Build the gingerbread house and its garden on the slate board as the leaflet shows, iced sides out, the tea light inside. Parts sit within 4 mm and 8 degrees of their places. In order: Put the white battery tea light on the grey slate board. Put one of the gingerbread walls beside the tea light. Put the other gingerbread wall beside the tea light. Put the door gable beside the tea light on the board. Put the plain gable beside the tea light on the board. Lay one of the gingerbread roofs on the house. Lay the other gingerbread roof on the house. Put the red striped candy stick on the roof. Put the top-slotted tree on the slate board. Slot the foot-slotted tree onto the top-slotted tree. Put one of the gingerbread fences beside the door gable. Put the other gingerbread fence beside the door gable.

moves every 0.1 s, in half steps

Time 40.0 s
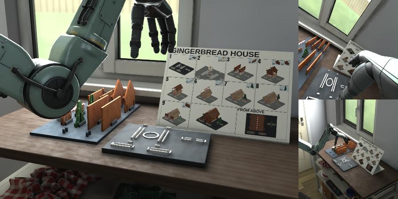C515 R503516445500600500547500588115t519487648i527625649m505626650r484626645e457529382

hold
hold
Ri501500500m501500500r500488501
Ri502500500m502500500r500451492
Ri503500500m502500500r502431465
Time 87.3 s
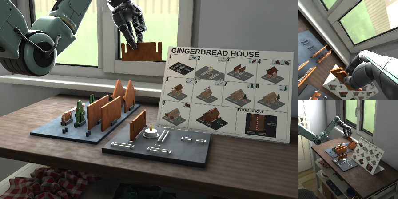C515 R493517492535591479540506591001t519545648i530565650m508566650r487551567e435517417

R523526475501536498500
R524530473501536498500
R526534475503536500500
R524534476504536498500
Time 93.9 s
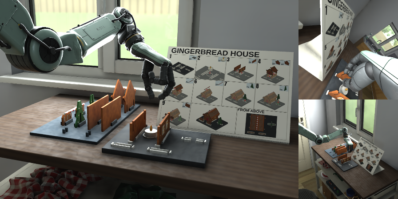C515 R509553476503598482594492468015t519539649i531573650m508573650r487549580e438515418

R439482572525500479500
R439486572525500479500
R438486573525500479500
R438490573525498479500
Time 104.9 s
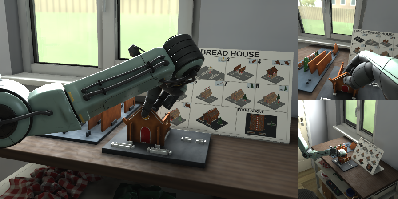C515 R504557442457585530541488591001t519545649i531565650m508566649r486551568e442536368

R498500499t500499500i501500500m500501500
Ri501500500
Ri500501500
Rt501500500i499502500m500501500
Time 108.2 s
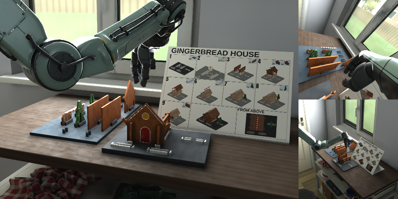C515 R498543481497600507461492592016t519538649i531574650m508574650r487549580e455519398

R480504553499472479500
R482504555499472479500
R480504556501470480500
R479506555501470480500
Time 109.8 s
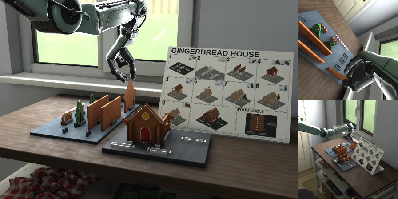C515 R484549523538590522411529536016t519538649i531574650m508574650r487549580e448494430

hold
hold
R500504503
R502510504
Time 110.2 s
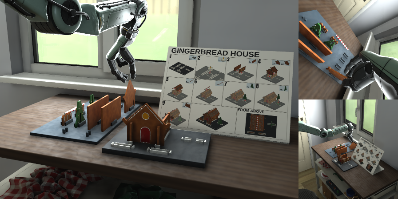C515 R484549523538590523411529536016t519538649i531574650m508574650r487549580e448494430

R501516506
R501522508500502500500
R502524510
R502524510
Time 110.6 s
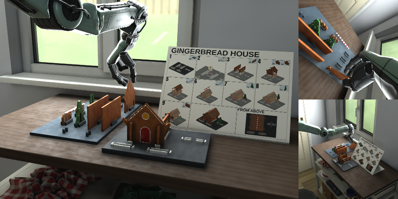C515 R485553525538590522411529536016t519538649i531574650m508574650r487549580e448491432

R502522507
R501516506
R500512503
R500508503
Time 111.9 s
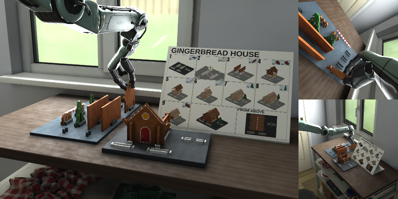C515 R485558527538590523411529536005t520544649i531567651m508568650r487549580e449488433

Rt500500499i500499499m500495500
Rt500506498i499496499m500499499
Rt501512496i499494498m500498498r500500498
Rt501517495i498492497m499496497r500500496
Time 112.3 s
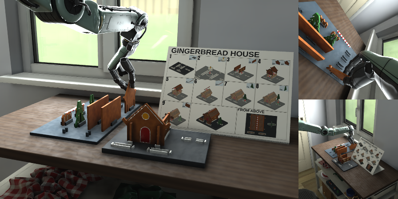C515 R485558527538590523411529536003t520545649i531566651m508567650r487549578e449488433

Ri498491497m499494497
Rr500500497
Rr500500497
Rr500500497
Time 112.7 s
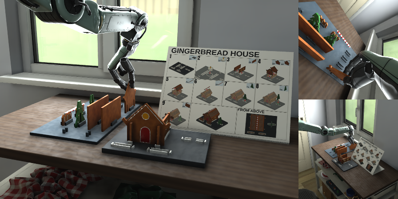C515 R485558527538590523411529536002t519545649i531566651m508567649r487549574e449488433

Rr500501497
Rr500501497
hold
R500496500r500501497
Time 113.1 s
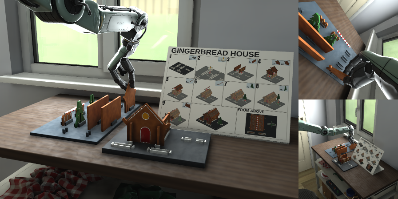C515 R485558527538590523411529536002t519545649i531566651m508567649r487550571e449488433

R496492502500500500500
R488484506
R478474508r500501499
R468460508500502500500
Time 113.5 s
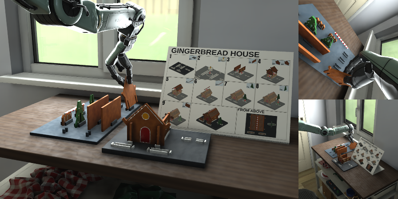C515 R482553528538590523411528537001t519546649i531566651m508567650r487551568e448489433

R465448505499506502500
R478438492500512503500
R492436478500520503500
R510444462500528503500
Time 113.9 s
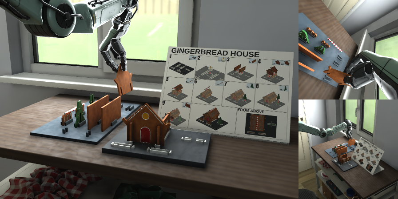C515 R478540525539590519416527547001t519546649i531566651m508568650r487552568e444496431

R523452452503532503500
R530462447503534503500
R531470448502536504500
R533476450502536504500
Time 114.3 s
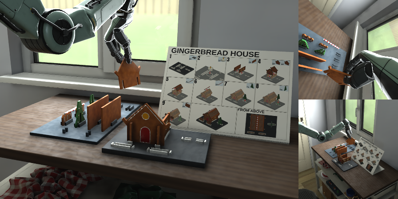C515 R484531513541591511431523568001t519546649i531566651m508568650r487552568e445505424

R533482450503536503500
R530486450503536503500
R531488448502536501500
R530490450502534501500
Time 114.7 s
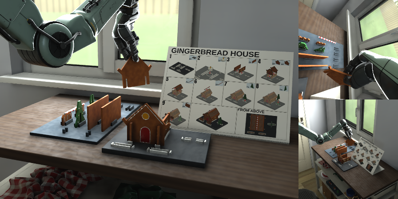C515 R491528503541591503449520584001t519546649i531566651m508568650r487552568e445511417

R529494451503534503500
R529498451504536501500
R529500451504536501500
R529502451504534501500
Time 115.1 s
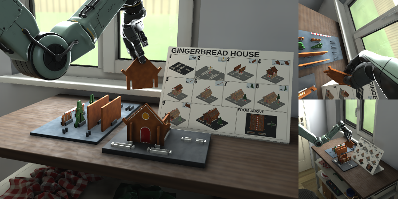C515 R498528490539592495476515596001t519546649i531566651m508568650r487552568e445517410

R528506453504534501500
R528510453504534501500
R526514455507534501500
R526518455507534501500t503513496i498491496
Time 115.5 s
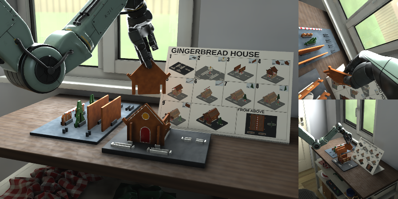C515 R504530480535593490503510599001t519546649i531566651m508568650r487552568e444523403

R526522455504534501500
R524524458504532501500
R522526464506528499500
R516524474504520498500
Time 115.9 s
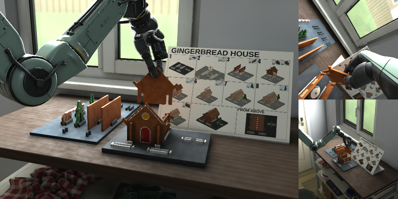C515 R509535471532594486524506597001t519546649i531566650m508568650r487552568e441528396

R508518486503512500500
R505508494
R501502498
hold
hold
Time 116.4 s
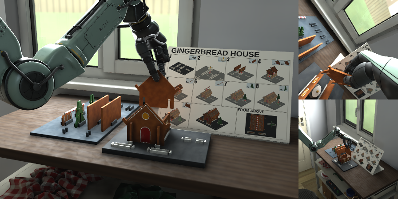C515 R510538469531594486529505596001t519546649i531566650m508568650r487552568e440529395

R498500499500502500500
R497502500500504500500
R497506500498506499500
R498510499498508499500
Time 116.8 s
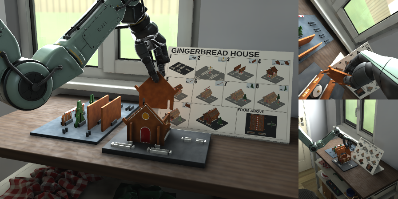C515 R510539469531594484532505594001t519546649i531566650m508568650r487552568e440529395

R498516499
R500518500500502500500
R500522500
R500524500
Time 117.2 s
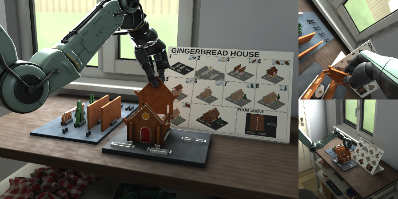C515 R510543469530594484534505594001t519546649i531566650m508568650r487552568e438530394

R500530500
R498536499
R498538499
R500536500500500500500
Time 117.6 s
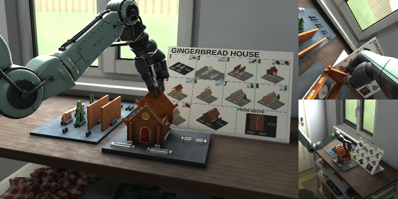C515 R510551469530594483534506594001t519546649i531566650m508568650r487552568e436532391

R500532500
R500526500m500493496
R500516500
R500508500
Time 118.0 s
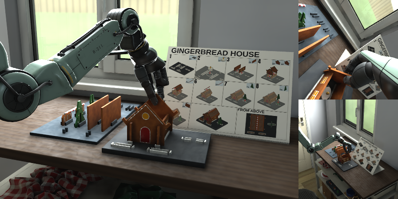C515 R510556469530594483534506594001t520546649i531566650m508567649r487552568e435533390

hold
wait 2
Rt501506498i499495498m500496498
Rt501500500i500500501m500499500
Rt500499500i500501500m500501500
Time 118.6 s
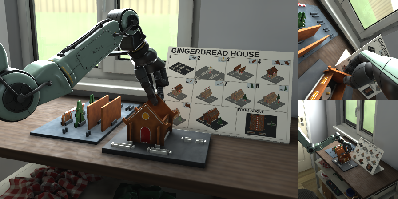C515 R510556469530594483534506594002t520546649i531566650m509568649r487552568e434533389

hold
Rt500500499i500501499m500501499
Rt500499500i500501500m500501500
Rt500495500i500505500m500505500r500500501
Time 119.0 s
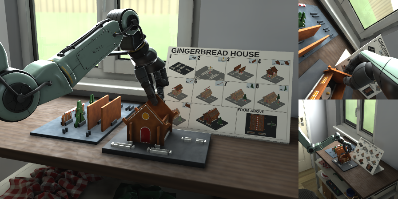C515 R510556469530594483534506594005t520544648i531568650m509569649r487552568e434533389

Rt500494500i500506500m500505500r500498505
Rt500496500r500499506
Ri499502500m499500500r500499507
Rr500499506
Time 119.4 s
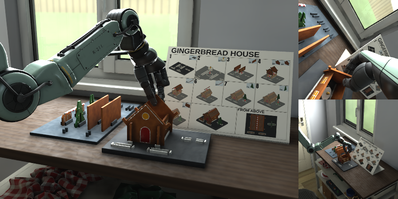C515 R510556469530594483534506594016t519539649i531574650m509574649r487550573e434533389

Rr500498505
hold
hold
R497494500
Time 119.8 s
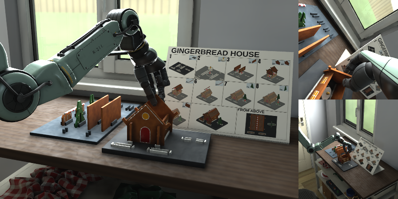C515 R510556469530594483534506594016t520539649i530574650m508573649r487548579e434533389

R493486502
R489474504
R486466504500498500500
R481470508500490500500
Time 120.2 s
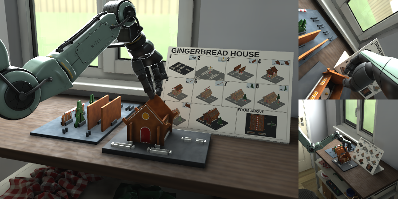C515 R507550470531594484532505594016t520539649i530574650m508573649r487548579e435533391

R475480508500484500500
R471492510502476501500
R467502512503468503500
R468504510502464501500
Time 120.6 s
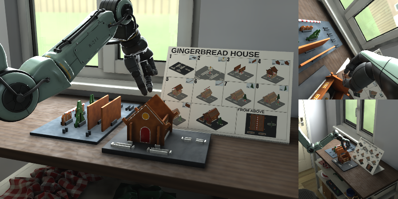C515 R500549473533594492512504599016t520539649i530574650m508573649r487548579e434534390

R468506510502464501500
R467506512503464503500
R467504509503464503500
R467504509503464503500
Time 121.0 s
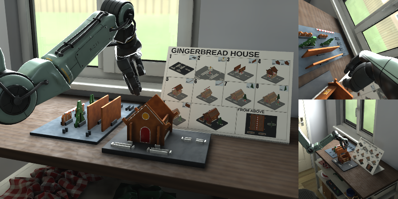C515 R493550475533594503484503599016t520539649i530574650m508573649r487548579e433534388

R467504509503464503500
R467504509500464503500
R467504509500464503500
R467502509503464503500
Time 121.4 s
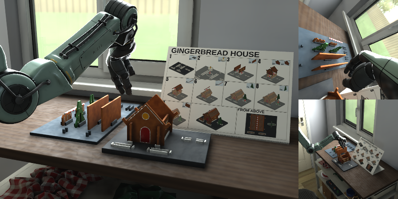C515 R485551478530595513457501590016t520539649i530574650m508573649r487548579e434534388

R468504508503464503500
R468504508502464501500
R467504506502464501500
R465504508502464504500
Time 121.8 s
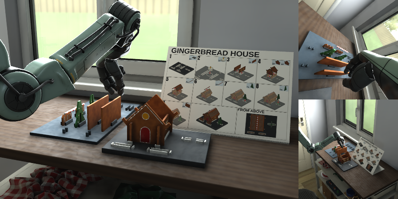C515 R477552480524594523433499574016t520539649i530574650m508573649r487548579e435533390

R467506509502464504500
R467506506502464501500
R465508505502464501500
R467508506502464504500
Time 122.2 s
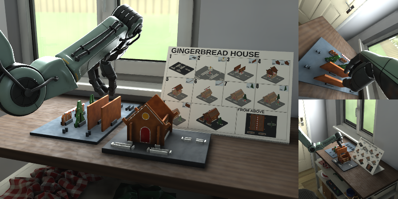C515 R469553482515594530415497553016t520539649i530574650m508573649r487548579e437531392

R468508505502466504500
R468508505502466501500
R471508505502468501500
R478506502502476501500
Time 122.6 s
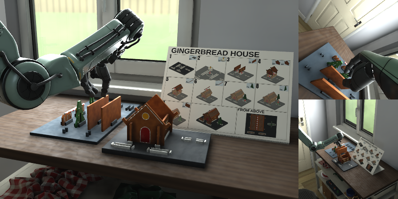C515 R462555483506594534405496530016t520539649i530574650m508573649r487548579e438529396

R486506501500486500500
R494504501499494502500
hold
hold
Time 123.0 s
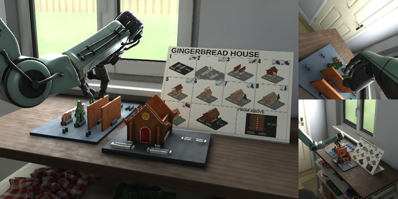C515 R461556483504594534403495526016t520539649i530574650m508573649r487548579e438529397

R500498500
hold
hold
R500506503
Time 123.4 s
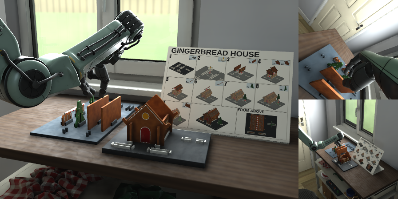C515 R461556483504594534403495526016t520539649i530574650m508573649r487548579e438529397

R503514505
R504522508500498500500
R502526510
R502526510
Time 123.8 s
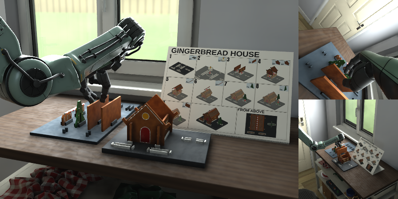C515 R461560485504594534403495525016t520539649i530574650m508573649r487548579e438528398

R502524510
R502518507501500498500
R502510504
R500504500
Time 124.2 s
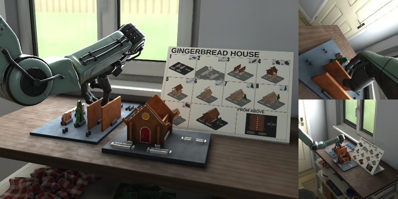C515 R462564487504594534403495525016t520539649i530574650m508573649r487548579e438528398

hold
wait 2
Rt500504500i500495500m500498501
Rt500505500i500494500m500496501
Rt500505500i500494500m500495500
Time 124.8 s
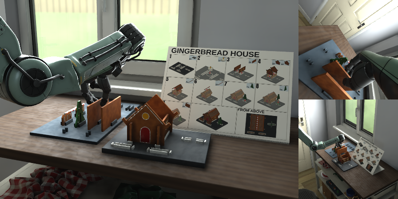C515 R462564486504594534403495525010t520542649i530570650m508571650r487548579e438528398

Rt500505500i500493500m500494500
Rt500504500i500494500m500494500
Rt500499500i500498499m500495500
Rt500506498i499495498m500498498
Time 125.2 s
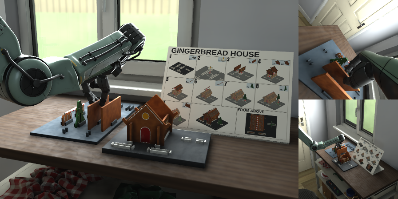C515 R462564486504594534403495525003t520543649i531565651m508565651r487548579e438528398

Rt501515495i499493497m500496497r500501498
Rt502522492i498490496m500494496r500500496
Rt502522492i498489496m499492496
R500500500m499491495r500500497
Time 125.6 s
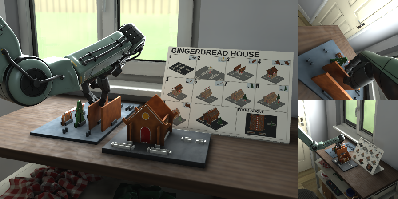C515 R462564486504594534403495525001t519545648i531564650m508565650r487548576e438528398

Rr500500497
Ri497489496r500500497
Rt503521492r500501497
Rr500501497
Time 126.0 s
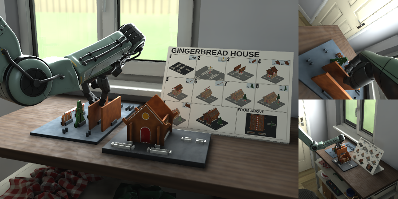C515 R462564486504594534403495525000t519545649i531564650m508565649r487548572e438528398

R500498500
R497492500r500501497
R499478502
R500462503
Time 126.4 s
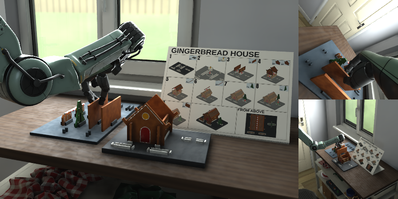C515 R462562486504594534403495525000t520545648i531564650m508565649r487550568e438528398

R507442508m499492496r500502499
R513424513500502497500
R522418518499508494500
R528426520495516493500
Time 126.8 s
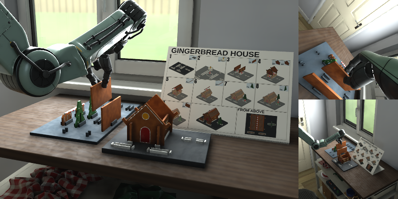C515 R465547489508594534404498528000t519545648i531564650m507565649r486552567e442524403

R532440518488524493500
R529456515485528493500
R526470513485532493500
R524476509485534493500
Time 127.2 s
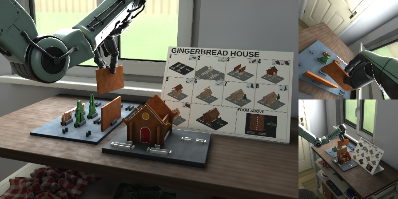C515 R471537492517596523410505544000t519545648i531564650m507565649r486552567e445518409

R522478508486534492500
R519484505486532492500
R520486504488534493500
R519486502489534494500
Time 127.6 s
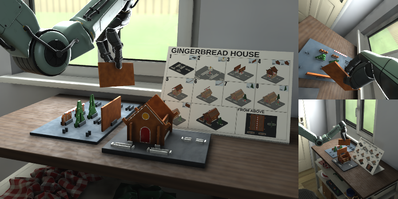C515 R477532493527596505428517567000t519545648i531564650m507565649r486552567e445515413

R517488501491534492500
R517490501492536491500
R518490499493536492500
R518490499492534494500
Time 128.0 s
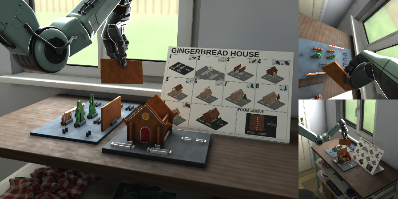C515 R481530492531594490450525583000t519545648i531564650m507565649r486552567e443514415

R518492499493534492500
R517494498496536492500
R515494497498536493500
R515494497496536492500
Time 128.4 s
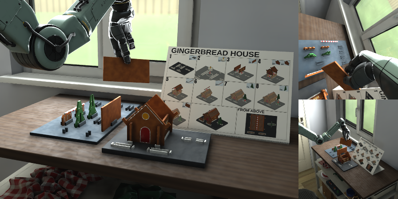C515 R485529492531593479473530591000t519545648i531564650m507565649r486552567e442513417

R515494497496536492500
R515494497498534493500
R515494497499534492500
R517496495500536490500
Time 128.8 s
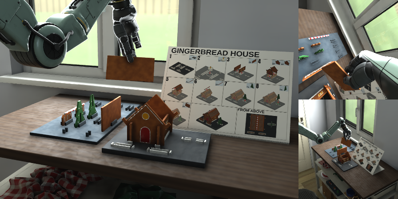C515 R489527490529590468504533594000t519545648i531564650m507565649r486552567e441512419

R515496494500536490500
R515496494500534490500
R515496494503534490500
R515496494503536490500i497488495m500492496
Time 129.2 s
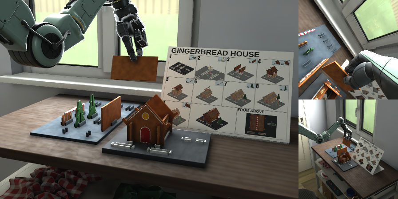C515 R492527489525589461532530590000t519545648i531564650m507565649r486552567e439512420

R515496494503536487500
R515498494503534487500
R513498493504532488500
R513498490506532487500
